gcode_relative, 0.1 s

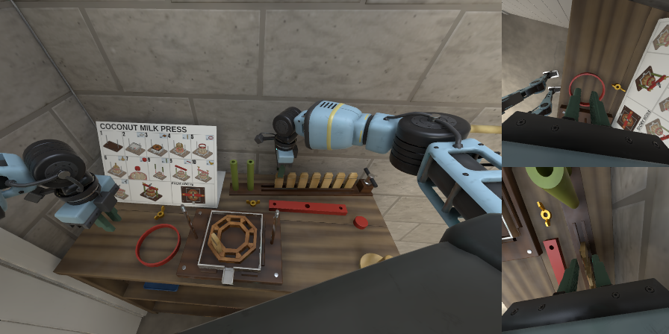R 585 -261 108, 0 0 -100, 96 -28 0, 26. L 478 252 171, -1 2 -100, 94 -35 -1, 18. Base. Head -16 45. Camera 144 -22 618, 68 -19 -71, -27 -96 0

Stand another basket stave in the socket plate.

T1 G91 G1 X-0.1 Y-0.1 Z-5.8 A-0.1 B0.0 C0.2 S25.7
